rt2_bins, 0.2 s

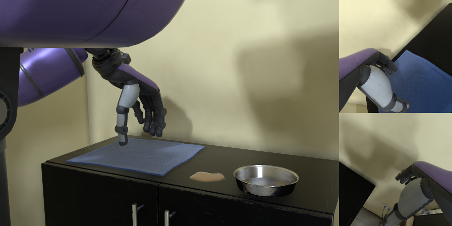R 814 -400 314, 0 0 -100, 100 0 0, 168, tips 26 -19 216, 37 182 218, 7 183 219, -22 184 213, -49 181 180. L 778 249 70, 0 0 -100, -98 21 0, 123, tips 27 -8 218, 37 -156 219, 7 -157 219, -22 -158 213, -48 -161 190. Camera -237 -410 351, 86 47 -18, 48 -88 -1

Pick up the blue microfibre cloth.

0 128 128 128 128 128 128 0 128 128 128 128 128 128 128 128 128 128 128 128 128 128 128 128 128 123 128 128 128 84 128 124 128 128 132 128 128 132 128 128 132 128 128 131 129
